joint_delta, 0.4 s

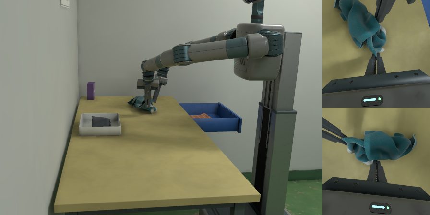R joints 61 66 -81 117 -121 70 -130, 549 -372 190, 26 3 -97, 10 -100 0, 3. L joints 81 -12 -106 57 99 -60 -34, 606 -246 190, -4 -26 -97, -98 20 -1, 5. Torso joints 788. Base. Camera 875 1852 708, -16 -96 -24, -99 16 4

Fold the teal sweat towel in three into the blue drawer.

R604497549570600632525502 L610605532669532454567502 T498 B500500500
